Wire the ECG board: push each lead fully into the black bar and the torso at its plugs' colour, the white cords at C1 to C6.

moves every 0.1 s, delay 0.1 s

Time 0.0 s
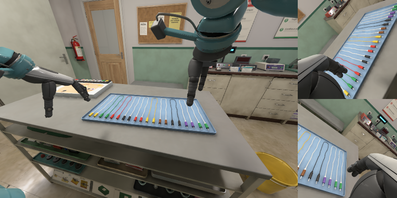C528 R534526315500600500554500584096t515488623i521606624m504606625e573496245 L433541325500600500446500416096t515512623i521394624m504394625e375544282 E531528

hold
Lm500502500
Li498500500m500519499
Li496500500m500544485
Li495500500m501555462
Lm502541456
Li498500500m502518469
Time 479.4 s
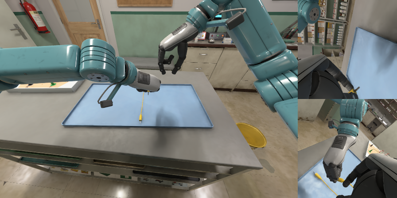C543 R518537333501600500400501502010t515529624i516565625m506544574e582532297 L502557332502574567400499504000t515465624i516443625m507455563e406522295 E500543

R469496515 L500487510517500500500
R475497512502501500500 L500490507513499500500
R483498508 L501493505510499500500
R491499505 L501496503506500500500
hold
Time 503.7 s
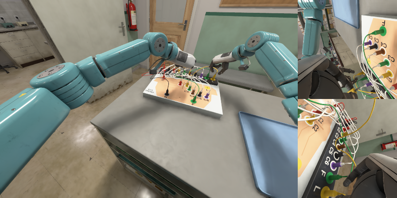C543 R604566384531591528433500575012t516528624i515567625m506544575e603542287 L547549366535556575409500542000t515464624i516442625m506455563e450532303 E500543

R503457490
R505449486
R496448481499498501500
R482453478497494501500
R464468477495491502500
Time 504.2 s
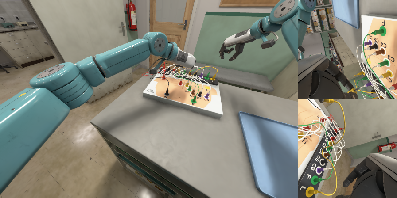C543 R602542377530591528432500573011t516528624i516565626m506544575e605531286 L547549366535556575409500542000t515464624i516442625m506455563e450532303 E500543

R450484478494488502500
R443495479493487503500
R440499479493487503500 L499500499
R439500480493487503500e487502507 L492500495500498500500
R440501480493487503500e484498510 L484500490501495500500
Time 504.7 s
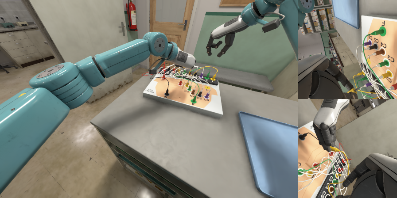C543 R574535366521595524417504556011t516528624i516565626m506544575e602528288 L546549365535556575409500542000t515464624i516442625m506455563e450532303 E500543

R440500480493486504500 L474500483501493500500
R440501480493486504500 L468501477501492500500e456487498
R440500480493487503500 L465501476501491500500
R440500480493487503500 L464501475501490500500
R440500480493487503500 L464500475501490499500
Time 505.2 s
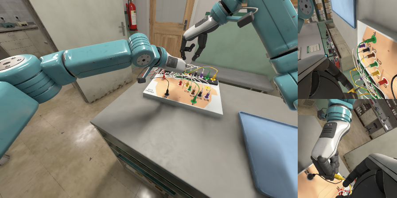C543 R545535356511598517407505536011t516528624i516565626m506544575e591528294 L532549357525554580405499530000t515464624i516442625m506455563e431528303 E500543

R441500480493487503500 L464500476501490499500
R443500481493487503500 L464501476501490500500
R446500482494488503500 L465501476501490500500
R454500485495490503500 L468500478501491500500
R464500488496492502500 L471501481501492500500
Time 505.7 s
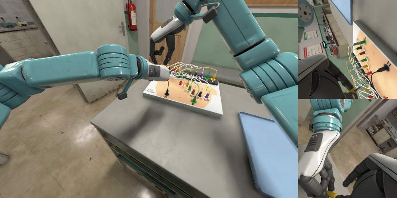C543 R514535346503600506401503513011t516528624i516565626m506544575e573527299 L512549344511551585401500512000t515464624i516442625m506455563e413530299 E500543

R475500492498494502500 L479501486500494501500
R484500495499496501500e490496500 L487500491500496501500
R493500497 L494500495
L498500498500499500500
hold
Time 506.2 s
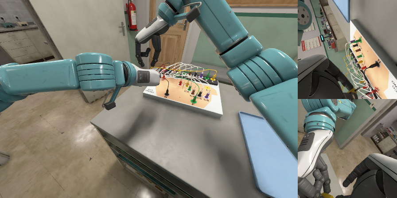C543 R501535342501600502400501503011t516528624i516565626m506544575e564526300 L502549338502550587400500503000t515464624i516442625m506455563e405531296 E500543

hold
hold
Lt502490497
hold
hold
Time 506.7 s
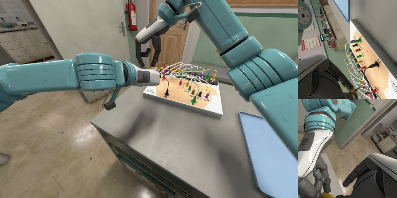C543 R501535342501600502400501503011t516528624i516565626m506544575e564526300 L502549338502550586400500503000t515464624i516442625m506455563e405531296 E500543

hold
hold
hold
hold
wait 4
R502506500499502503500
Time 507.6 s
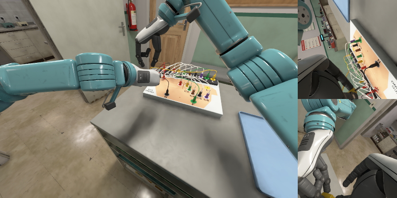C543 R501535342501600502400501503011t516528624i516565626m506544575e564526300 L502549338502550586400500503000t516464624i516442625m506455563e405531296 E500543

R504512500498504507500
R506516499497505508500
R505517498498504508500
R502516499499502505500
R500513500499501502500
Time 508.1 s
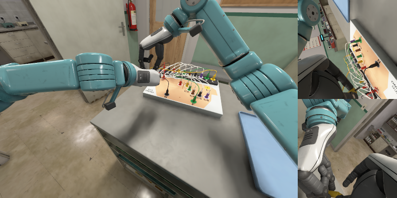C543 R503540342492600500401492509011t516528624i516565626m506544575e571535300 L502549338502550586400500503000t516464624i516442625m506455563e405531296 E500543

R499509500
R500505500
R500502500
R500501500
Rt500503500i500496500
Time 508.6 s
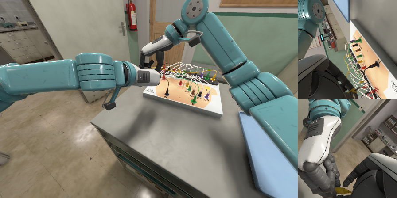C543 R503545342488599499401489510011t516528624i516565626m506544575e573539300 L502549338502550586400500503000t516464624i516442625m506455563e405531296 E500543

Rt499505500i500494500
Ri500494500
Rt500505500i501493500
Rt500505500i501493500
Rt500505500i500499499
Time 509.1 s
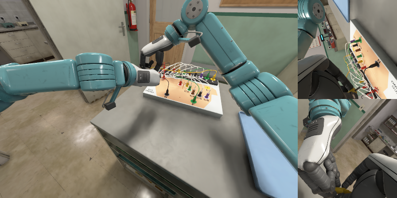C543 R503545342488599499401489510003t515533624i516559626m506544575e573539300 L502549338502550586400500503000t516464624i516442625m506455563e405531296 E500543

Rt501503499i501494498m500500499
Rt501509497i502488496m500500497
Rt502514494i503482493
Rt502515494i503482493m500500497
Rt501516494i503482493m500500497
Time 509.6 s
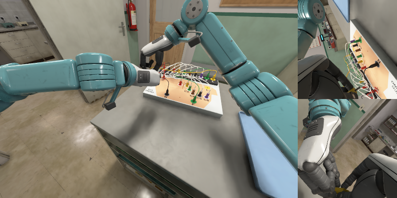C543 R503545342488599499401489510000t515535624i516557626m506544572e573539300 L502549338502550586400500503000t516464624i516442625m506455563e405531296 E500543

Rm500500497
Rm500500497
Rm500500497
hold
Rm500500497
Lt500495499i501505498
Rt502516495m500500497 Lt500501500i500501500
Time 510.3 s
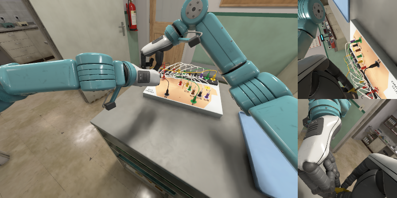C543 R503545342488599499401489510000t515535624i517557626m506544566e573539300 L502549338502550586400500503000t516464624i516442625m506455563e406531296 E500543

Li500499500
Lt500502500i500499500
Rm500501499 Lt500502500i500498500
Lt500503500i500498500
Lt500503500i499498500
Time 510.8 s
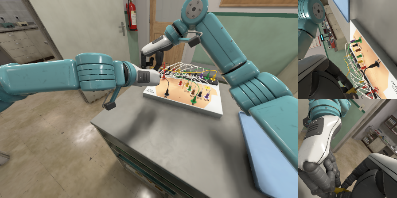C543 R503545342488599499401489510000t515535624i517557626m506545563e573539300 L502549338502550586400500503004t516466624i516439626m506455563e405531296 E500543

Li499498499
Li500499500
hold
L500499498
L500496493
L499492486t500501500m500500502
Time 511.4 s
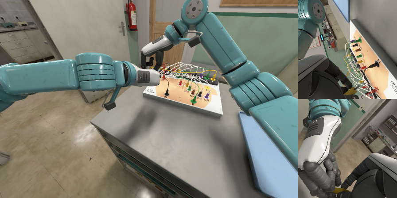C543 R503545342488599499401489510001t515535624i517557626m506545563e573539300 L502549337502550586400500503008t515469624i516437626m506455563e405531296 E500543

L499488480m500501507
R502500500501500500500 L491488480m500500506
R507501502501501500500 L478491485m500500503
R515503504503502499500 L471495491i499500500m500502504e472495481
R524504507504503498500 L473498496m500502504
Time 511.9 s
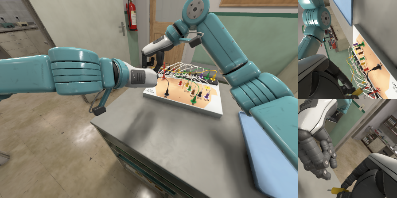C543 R504545342488599500401488511001t515535624i517557626m506545563e574540300 L497544329502550587400500503008t515469624i516437626m507456569e401528293 E500543

R534505510506504497500 L487501503500501500500m500500505
R543507512508505496500 L505503511499503500500m500500502
R550509514509506496500 L521505520499505501500m500499502
R554510515509506496500e536504486 L531506527499507501500
R555509516509506495500 L538507532498509500500
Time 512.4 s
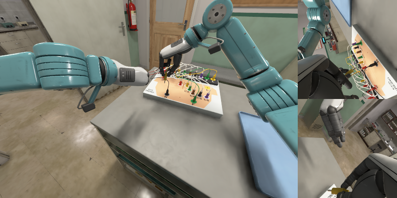C543 R524549347495599513402492518001t515535624i517557626m506545563e587543295 L494544333506551586400499507007t515469624i515437626m507457573e397528291 E500543

R554509515509506495500 L543507536498510500500
R555510516510507495500 L546508540499511500500
R555510516510507495500 L548509541499512500500
R555510516510506495500 L547508539499511500500
R554510515510506495500 L544507538499511500500
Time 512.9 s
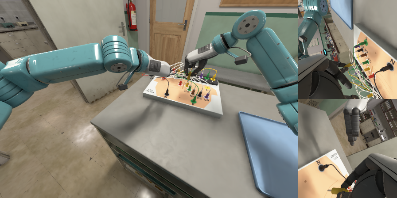C543 R553554356506595530404497528001t515535624i517557626m506545563e604546286 L518549351521554582403499525008t515469624i515437626m507457574e417529300 E500543

R555510516510507495500 L540507534499510500500
R555510516510507496500 L533506529499508499500
R550515515509506496500 L525504521499506499500
R542521514508505496500 L516503514500504500500
R528526511505504497500e510508487 L509502507
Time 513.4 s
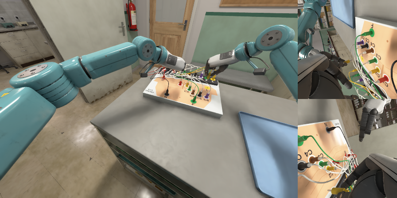C543 R583560364518588545408499539001t515535624i517557626m506545563e614550276 L538552367533556576408500540008t515469624i515437626m507457574e441533304 E500543

R511528506
R500524503 L501500501
R498516501501500500500t503516495i502483494
R499508501 L500500500
hold
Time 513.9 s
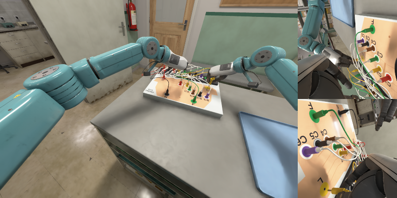C543 R590572367522585548409500542001t515535624i516557626m506545563e617554272 L541553369534556576409500542008t515469624i515437626m507457574e445534304 E500543

hold
hold
R499500500499500500500
R498501500498500501500
R499503500
R500504500
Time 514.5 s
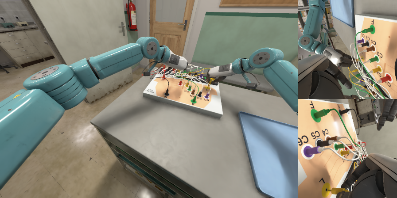C543 R589573367521586547409500542001t516535624i516556626m506545563e616554272 L540553369534556576409500542008t515469624i515437626m507457574e445534304 E500543

R500504500
R500503500
hold
hold
R500501500
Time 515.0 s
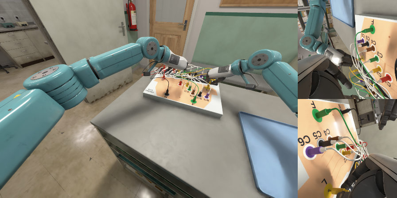C543 R589574367521586547409499542001t516535624i516556626m506545563e616555272 L540553369534556576409500542008t515469624i515437626m507457574e445534304 E500543

R500503500
R500504500501500500500
R501506500
R501507500
hold
R501504500
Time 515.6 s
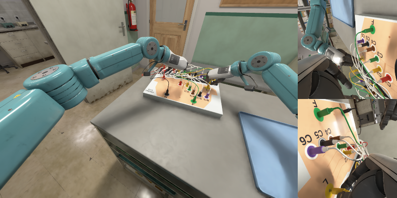C543 R589576367521585548409499542001t515535624i516556626m506545563e617556271 L540553369534556576409500542008t515469624i515437626m507457574e445534304 E500543

hold
hold
hold
R500501500t501508497i501491497
R500499500498500500500t501500500i500499500
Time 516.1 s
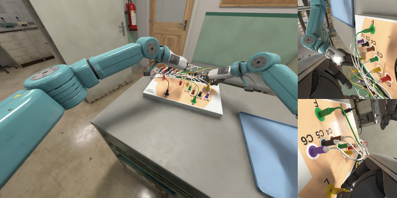C543 R590576367521585548409499542001t515535624i516557626m506545563e617556271 L540553369534556576409500542008t515469624i515437626m507457574e445534304 E500543

R501497502493500502500t500499500i500501500
R502494503488500504500t500499500i500502500
R501492503485500506500t500498500
R501493503486500506500t500498500i500502500
R500496502491500503500t500497500i499505499m500498503
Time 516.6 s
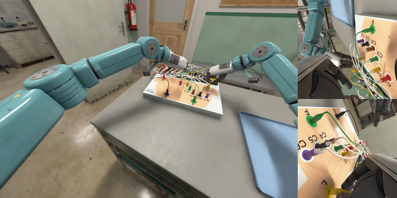C543 R590574368514594532409500542005t515532625i516559626m506545563e612552277 L540553369534556576409500541008t515469624i515437626m507457574e445534304 E500543

Rt500499500i499504499m500499503
Rm500499507
R500500500500500500500t500505500i500496500m500500509
Rt500507500
R500500500i501495500
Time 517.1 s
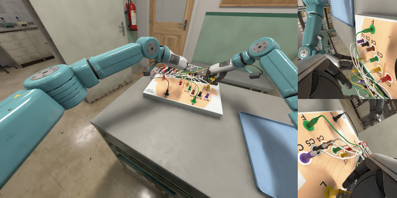C543 R590573368513595527409500542004t515533625i515561626m506543572e609549281 L540553369534556576409500542008t515469624i515437626m507457574e445534304 E500543

Rt500506500i501494500
Rt500506500i501495500
Rt500502499i500498499
Rt501505498i501495498m500500499
Rt501509496i501491496m500500497
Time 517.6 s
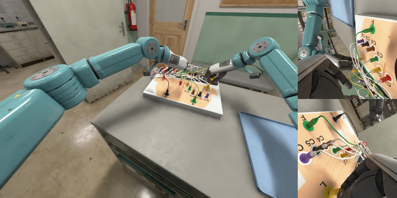C543 R590573368513595527409500542000t515538625i516557626m506544574e609549281 L540553369534556576409500542008t515469624i515437626m507457574e445534304 E500543

Rt501511496i502489496
R500502500m500500497
R501505499m500500497
R501508499m500500497
R502511499m500500497
R502513500
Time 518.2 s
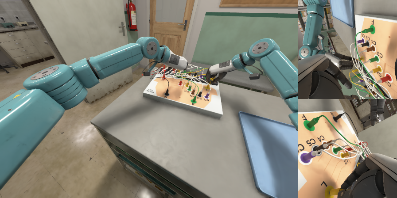C543 R590574368513595528409500542000t514539624i516556625m506544569e609550281 L540553369534556576409500542008t515469624i515437626m507457574e445534304 E500543

R502514500m500500497
R502514500
R501512500i501491497m500500497
Rt502507498i500494498m500501498
R502511500
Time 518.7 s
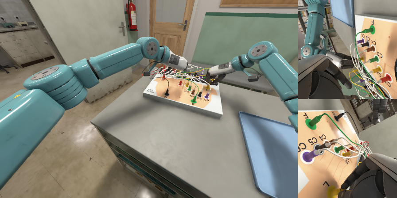C543 R590575368512595528409499542000t513538624i516555625m507544565e610551280 L540553369534556576409500542008t515469624i515437626m507457574e445534304 E500543

Ri501494498m500500501
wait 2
R501508500m500500502
R500504500t502505499i501495499m500500501
R500501500t500502500i500498500
R499498500t500499500i500501500m500500499
R499495500
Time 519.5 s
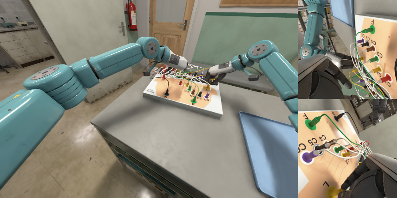C543 R590575367513595527409500542000t513537625i516556626m507544566e610551280 L540553369534556576409500542008t515469624i515437626m507457574e445534304 E500543

R499492499t500498499i500502499 L499499500499500500500
R499490499t500498500i499503500 L493495500497500501500
R499488498t500494500i499506500m500500501 L485489501495500502500
R499481497t501493500i499506500m500499503 L475482503491500504500
R499472497t502495500m500499504 L468478503488500505500e496479499
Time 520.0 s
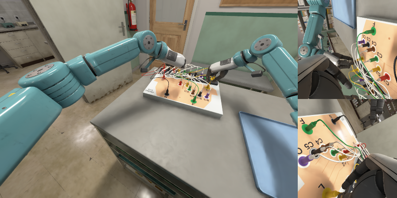C543 R589570367513595527409500542004t513533624i516560625m507544566e609549281 L536550369533561572409500541008t515469624i515437626m507457574e444532304 E500543

R499462498i500503500m500499504 L465474503487500506500e499475497
R499455497m500499504 L464473503486500506500e506475496
R503455486503500499500 L467476503487501505500e511477495
R508459473506500497500m499500502 L472480502489501505500i500502500
R512468461508500496500m499501502 L480485501492500504500i500501500
